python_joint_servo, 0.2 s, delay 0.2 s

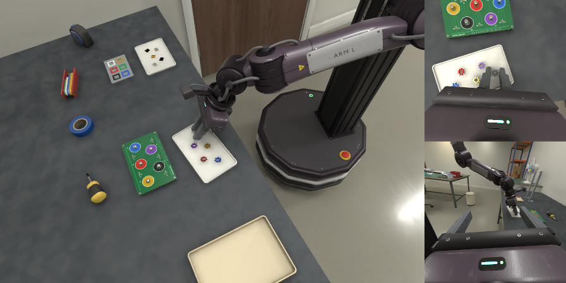R joints 59 38 -115 58 31 77 -120, 472 -99 193, -23 97 -7, 95 24 20, 110. L joints 7 19 -16 75 -17 -45 -147, 567 244 21, 50 -2 -87, -5 -100 0, 18. Torso joints 888. Camera 584 669 646, -7 -52 -85, -97 24 -7
right.servo_j([1.025, 0.659, -2.002, 1.010, 0.545, 1.341, -2.098])
right.gripper.move(0.110)
left.servo_j([0.127, 0.340, -0.280, 1.302, -0.302, -0.789, -2.568])
left.gripper.move(0.018)
torso.move(0.888)

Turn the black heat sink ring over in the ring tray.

right.servo_j([1.025, 0.659, -2.001, 1.009, 0.544, 1.341, -2.098])
left.servo_j([0.132, 0.341, -0.272, 1.309, -0.316, -0.801, -2.563])
left.gripper.move(0.000)
